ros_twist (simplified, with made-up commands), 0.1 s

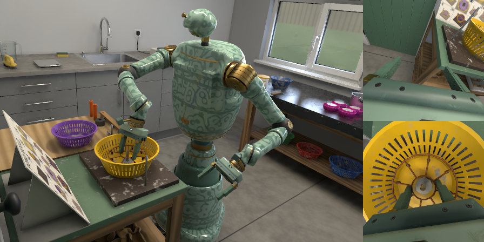R 542 77 79, 34 9 -94, 29 -96 1, 61. L 365 388 34, 86 -18 -48, -13 -98 13, 110. Base. Camera 1075 932 677, -64 -66 -40, -74 66 9

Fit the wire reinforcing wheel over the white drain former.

right_twist: {linear: {x: -0.006, y: 0.006, z: -0.039}, angular: {x: 0.06, y: 0.06, z: -0.18}}
right_gripper: {position: 0.049}
left_twist: {linear: {x: 0.000, y: 0.000, z: 0.000}, angular: {x: 0.00, y: 0.00, z: 0.00}}
left_gripper: {position: 0.110}
cmd_vel: {linear: {x: 0.000, y: 0.000}, angular: {z: 0.00}}
